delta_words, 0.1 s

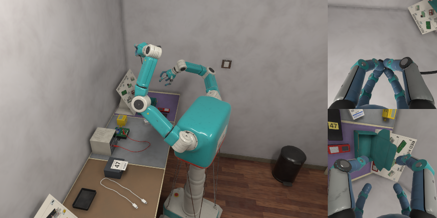R 15 929 1685, -64 74 22, -47 -60 65, 69, tips 0 -42 123, 41 0 123, 0 41 123, -41 0 123. L -145 535 1360, -47 25 85, 71 68 19, 4, tips 0 11 121, 4 0 117, 0 -6 118, -13 0 121. Base. Camera 1319, 1 59 81, 100 -2 0

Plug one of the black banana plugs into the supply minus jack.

R right 0 open 1t500499500i501500500m500501500r500500500 L right 25 down 7 away 31 tipnear 2 cw 1 tipright 1 close 4t500483489i483500487m500518487r526500482 B500500500
